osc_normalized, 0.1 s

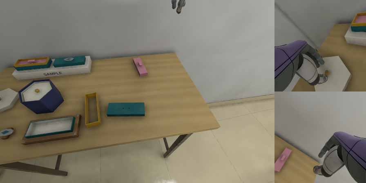R 618 -222 1153, 1 0 -100, 100 0 1, 15, tips 15 26 124, 15 67 125, 6 44 74, -10 40 66. L 548 523 911, 0 0 -100, -56 -83 0, 27, tips 16 -25 124, 24 -68 126, 6 -67 125, -10 -40 66. Base. Camera 168 -12 1285, 62 -10 -78, -16 -99 0

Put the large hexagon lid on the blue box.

[0.000, 0.000, 0.000, 0.000, 0.000, 0.000, 0.69, 0.000, 0.000, 0.000, 0.000, 0.000, 0.000, 0.000, 0.000, 0.000, 0.000, 0.000, 0.000, 0.000, 0.000, -0.050, 0.000, 0.000, 0.000, 0.42, 0.000, 0.000, 0.000, 0.000, 0.000, 0.000, 0.000, 0.000, 0.000, 0.000, 0.000, 0.000, 0.000, 0.000, 0.000]
